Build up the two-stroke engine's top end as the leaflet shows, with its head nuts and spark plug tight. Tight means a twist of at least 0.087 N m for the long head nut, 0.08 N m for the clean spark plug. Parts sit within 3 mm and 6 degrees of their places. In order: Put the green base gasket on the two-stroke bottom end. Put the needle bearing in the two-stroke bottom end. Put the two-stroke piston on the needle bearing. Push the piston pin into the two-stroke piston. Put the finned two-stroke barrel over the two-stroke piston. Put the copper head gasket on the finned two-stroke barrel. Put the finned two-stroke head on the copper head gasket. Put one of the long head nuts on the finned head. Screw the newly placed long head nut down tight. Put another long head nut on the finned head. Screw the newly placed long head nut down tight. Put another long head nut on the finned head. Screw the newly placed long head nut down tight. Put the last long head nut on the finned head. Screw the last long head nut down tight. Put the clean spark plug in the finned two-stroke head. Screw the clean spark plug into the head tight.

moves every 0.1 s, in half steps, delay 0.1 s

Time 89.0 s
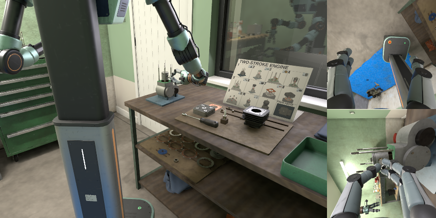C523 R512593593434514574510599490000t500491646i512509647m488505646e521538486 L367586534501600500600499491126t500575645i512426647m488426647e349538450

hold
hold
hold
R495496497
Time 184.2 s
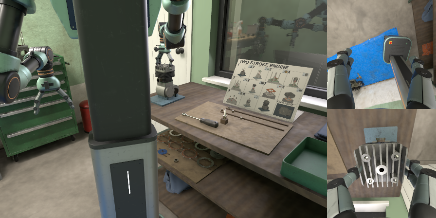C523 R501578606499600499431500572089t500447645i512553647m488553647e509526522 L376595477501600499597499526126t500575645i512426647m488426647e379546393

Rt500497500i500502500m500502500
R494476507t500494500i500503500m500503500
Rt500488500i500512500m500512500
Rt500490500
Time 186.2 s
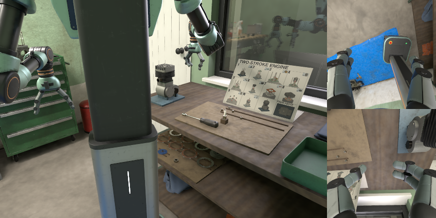C523 R548578585499600499432500574054t500458642i512529631m488530632e549530503 L376594477501600499597499526126t500575645i512426647m488426647e378546393

R579582431502504499500t500511489i500488499m500488499
R576582430t500508494i500495500m500495500
R573580429t500506498i500495500m500495500
R571582423t500505500i500497500m500497500
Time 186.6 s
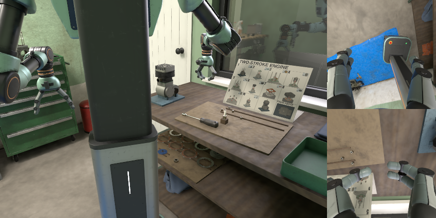C523 R565598570499600500433500575031t500472629i512519631m488519630e565527486 L376594477501600499597499526126t500575645i512426647m488426647e378546393

R567580423503502497500t500505500m500497500
R561576425t500507500
R554570428t500506500
R545562433501502497500t500505500
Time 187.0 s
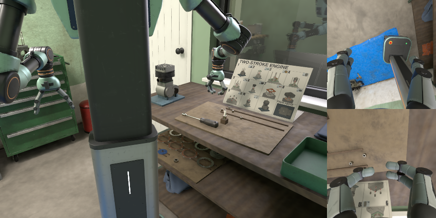C523 R578615555500600500434500575021t500479630i512516630m488516630e570525476 L376594477501600499597499526126t500575645i512426647m488426647e378546393

R535548446t500500499
R527534460502502499500t500503498i500497499m500496499
R518518474t500499500i500500501m500500501
R511506485t500504499i500498499m500498499
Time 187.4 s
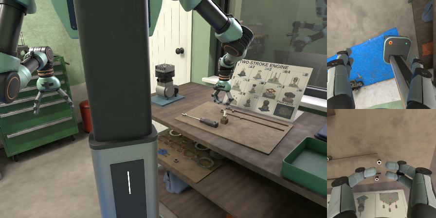C523 R583624547499600500434499575017t500481628i512515630m488515630e570526473 L376594477501600499597500526126t500575645i512426647m488426647e378546393

R506498489t500501501i500501500m500501500
Ri500501500m500501500
Rt500500501
hold
hold
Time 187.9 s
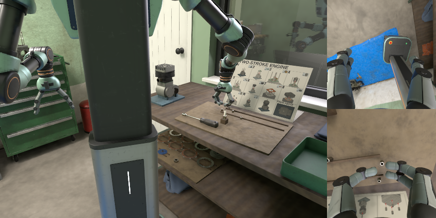C523 R584625546499600500434499575016t500483629i512516630m488516630e570526472 L376594477501600499597500526126t500575645i512426647m488426647e378546393

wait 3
R503496497
R503498497
hold
hold
R505496496501504497500
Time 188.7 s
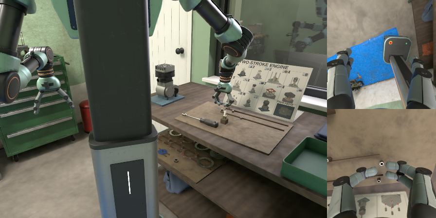C523 R584625547499600500434500575016t500483629i512516630m488516630e569527473 L376595477501600499597500526126t500575645i512426647m488426647e378546393

R504510494501516497500
R501524491502528495500
R499526492503524497500
R499518496
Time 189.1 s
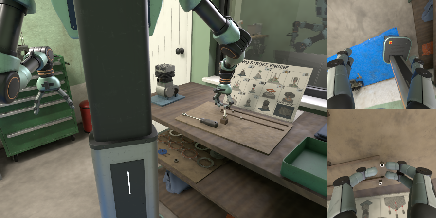C523 R584629546500600500444500583016t500483629i512516630m488516630e566530474 L376594477501600499597500526126t500575645i512426647m488426647e378546393

R499510498
R500506496
hold
R499494498
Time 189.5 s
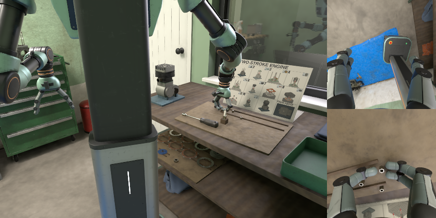C523 R583633546500600500446500584016t500483629i512516630m488516630e564532475 L376595477501600499597500526126t500575645i512426647m488426647e378546393

R499492498
Rt500505500i500495500m500495500
hold
Rt500505500m500495500
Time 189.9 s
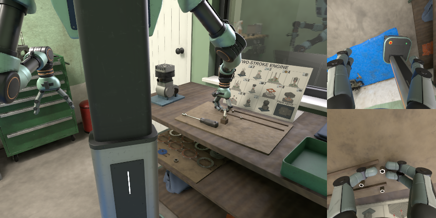C523 R583633546500600500446500584012t500485629i512514630m488514630e564532475 L376594477501600499597500526126t500575645i512426647m488426647e378546393

Rt500504500i500495500m500495500
Rt500503500i500495500m500495500
Rt500503500i500495500m500495500
Rt500504500i500495500m500495500
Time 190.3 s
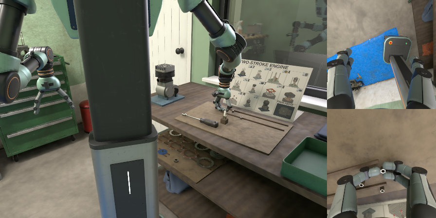C523 R583633546500600500446500584002t500490630i512508630m488508631e564532475 L376594477501600499597500526126t500575645i512426647m488426647e378546393

Rt500500499i500500499m500500499
Rt500500498i500500499m500500499
hold
Rt500503499i500498499m500498499
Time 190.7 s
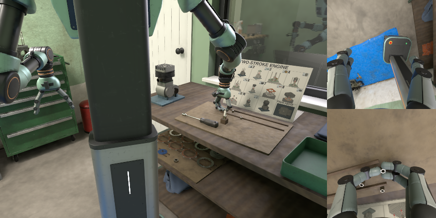C523 R584633546500600500446500584000t500490629i512507630m488507630e564532475 L376595477501600499597500526126t500575645i512426647m488426647e378546393

Ri500498500m500498500
Rt500502500
hold
Rm500498499
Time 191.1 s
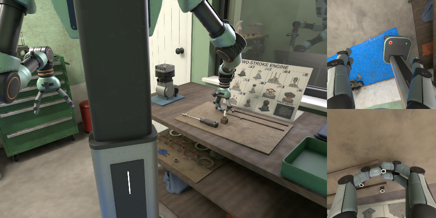C523 R584633546500600500446500584000t500491629i512507631m488506631e564532475 L376594477501600499597500526126t500575645i512426647m488426647e378546393

R499486498
R501476497
R500464500501496497500
R495452508501488497500
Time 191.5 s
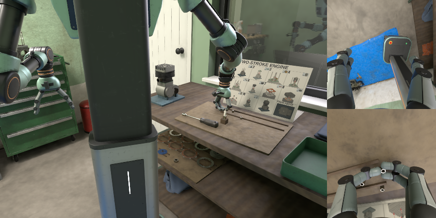C523 R584631546500600500446500584000t500491629i512507631m488506631e566530474 L376595477501600499597500526126t500575645i512426647m488426647e378546393

R482442526501474497500
R468432551502454499500
R459430565502440499500
R453428572501434497500
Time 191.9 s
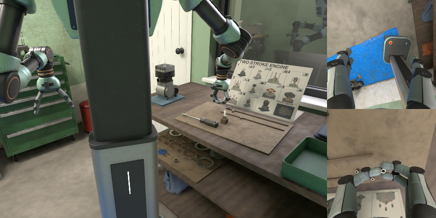C523 R578619554500600500426500567000t500491629i512507631m488506631e567528477 L376594477501600499597500526126t500575645i512426647m488426647e378546393

R449430567499436498500
R444426566499434498500
R439430564502436499500
R435428564502434499500
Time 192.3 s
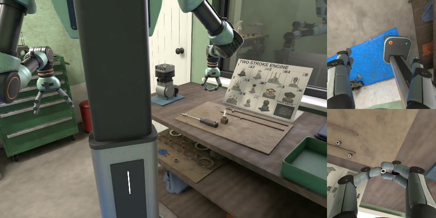C523 R566605570501600500403501525000t500491629i512507631m488506631e561530488 L376595477501600499597500526126t500575645i512426647m488426647e378546393

R431430561502434499500
R427428560502434499500
R425430555502438499500
R419430552502436499500
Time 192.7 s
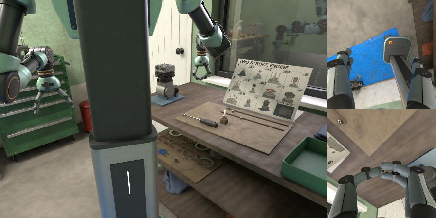C523 R552591583500600500403500477000t500491629i512507631m488506631e549532500 L376595477501600499597500526126t500575645i512426647m488426647e378546393

R419430551504436499500
R414428550504436499500
R412428551504436499500
R410432550504436499500
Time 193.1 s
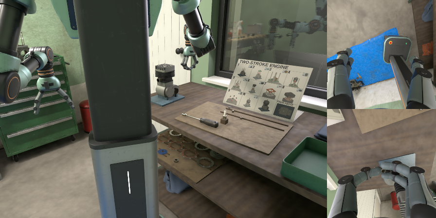C523 R535578594501600500423501437000t500491629i512507631m488506631e535531512 L376594477501600499597500526126t500575645i512426647m488426647e379546393

R408442546504438499500
R405458543504444500500
R409472537506452500500
R425486529506464500500
